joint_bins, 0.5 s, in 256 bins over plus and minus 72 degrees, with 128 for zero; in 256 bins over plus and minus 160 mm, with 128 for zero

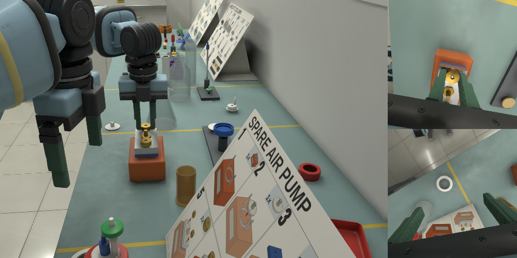R joints 151 1 -87 76 -63 99 -101, 456 63 208, 0 0 -100, 0 100 0, 110. L joints -1 117 41 107 112 -87 -42, 465 393 106, 1 0 -100, 97 25 0, 23. Torso joints 319. Base. Camera 695 -375 494, -13 88 -45, 99 15 2

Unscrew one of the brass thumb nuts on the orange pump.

128 128 128 128 128 128 128 255 134 132 118 128 132 132 228 1 129 128 128 128
